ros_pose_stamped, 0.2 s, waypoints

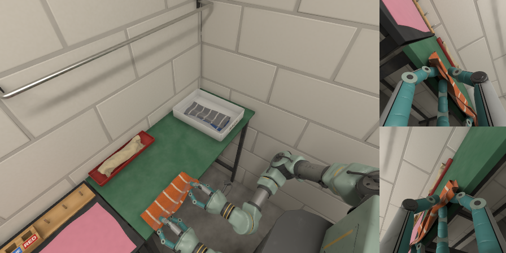R 522 -102 842, 100 1 -1, -1 -1 -100, 18, tips 0 -15 147, 18 11 146, -13 8 147. L 524 77 840, 100 1 -1, 1 0 100, 21, tips 0 20 146, 16 -9 147, -16 -9 147. Base. Camera 260 215 1625, 45 -53 -72, -78 -62 -3
right_pose: {position: {x: 0.5220, y: -0.1018, z: 0.8421}, orientation: {x: -0.507, y: 0.500, z: -0.497, w: 0.496}}
right_gripper: {position: 0.0180}
right_thumb: {thumb_x: 0.0000, thumb_y: -0.0152, thumb_z: 0.1466}
right_index: {index_x: 0.0180, index_y: 0.0106, index_z: 0.1463}
right_middle: {middle_x: -0.0129, middle_y: 0.0076, middle_z: 0.1469}
left_pose: {position: {x: 0.5240, y: 0.0775, z: 0.8402}, orientation: {x: 0.502, y: 0.505, z: 0.498, w: 0.495}}
left_gripper: {position: 0.0212}
left_thumb: {thumb_x: 0.0000, thumb_y: 0.0195, thumb_z: 0.1462}
left_index: {index_x: 0.0158, index_y: -0.0092, index_z: 0.1466}
left_middle: {middle_x: -0.0157, middle_y: -0.0088, middle_z: 0.1466}
base: {forward: 0.0000, left: 0.0000, turn_left: 0.000}

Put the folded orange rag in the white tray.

right_pose: {position: {x: 0.5250, y: -0.1027, z: 0.8418}, orientation: {x: -0.512, y: 0.506, z: -0.491, w: 0.491}}
right_gripper: {position: 0.0094}
right_thumb: {thumb_x: 0.0000, thumb_y: -0.0102, thumb_z: 0.1466}
right_index: {index_x: 0.0140, index_y: 0.0086, index_z: 0.1463}
right_middle: {middle_x: -0.0079, middle_y: 0.0046, middle_z: 0.1469}
left_pose: {position: {x: 0.5276, y: 0.0781, z: 0.8405}, orientation: {x: 0.507, y: 0.513, z: 0.490, w: 0.490}}
left_gripper: {position: 0.0138}
left_thumb: {thumb_x: 0.0000, thumb_y: 0.0155, thumb_z: 0.1462}
left_index: {index_x: 0.0118, index_y: -0.0072, index_z: 0.1466}
left_middle: {middle_x: -0.0117, middle_y: -0.0068, middle_z: 0.1466}
